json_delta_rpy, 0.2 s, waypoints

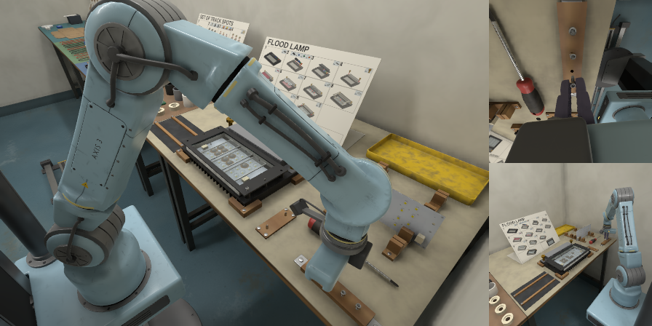R 378 -362 51, 0 -1 -100, -98 -20 0, 8. Base. Camera 99 -479 499, 48 63 -61, 78 -63 -3

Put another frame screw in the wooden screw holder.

{"arm": {"position": {"x": 1.0, "y": -0.3, "z": -7.5}, "grip": 0.00}, "base": {"forward": 0.0, "left": 0.2, "turn_left": 0.0}}
